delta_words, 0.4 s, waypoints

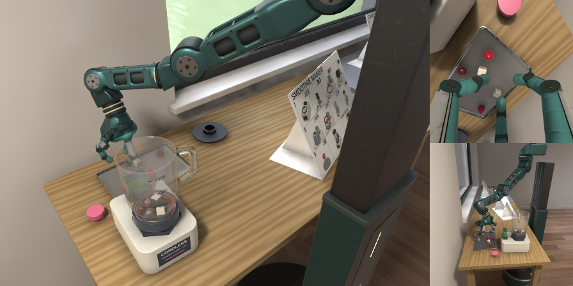R -294 629 794, -14 99 7, -74 -15 66, 46, tips 0 -31 152, 27 16 152, -27 16 152. Base. Camera 742, -1 59 81, 100 2 0

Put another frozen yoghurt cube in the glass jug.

R right 6 down 17 away 28 tipnear 4 cw 41 tipright 1 open 1t500500500i500500500m500500500 B500500500
